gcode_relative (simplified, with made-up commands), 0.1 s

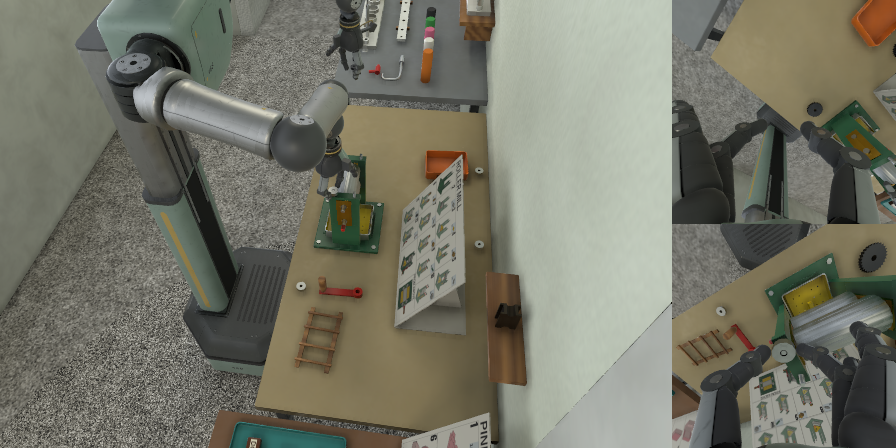R 402 -76 252, 0 1 -100, 38 93 1, 29, tips 0 -25 145, 23 79 144, 0 22 146, -23 80 144. L 392 365 325, 0 -1 -100, 63 -78 0, 38, tips 0 29 145, 23 -100 131, 0 -27 147, -23 -103 129. Base. Camera 602 -990 1277, -13 61 -78, 99 15 -5

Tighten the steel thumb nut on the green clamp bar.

T1 G91 G1 X0.0 Y0.0 Z0.0 A0.0 B0.1 C11.6 S29.3
T1 M100 (index) 0.0 5.8 -2.9
T1 M100 (middle) 0.0 0.9 0.0
T1 M100 (ring) 0.0 6.8 -3.9
T2 G91 G1 X0.0 Y0.0 Z0.0 A0.0 B0.0 C0.0 S37.5
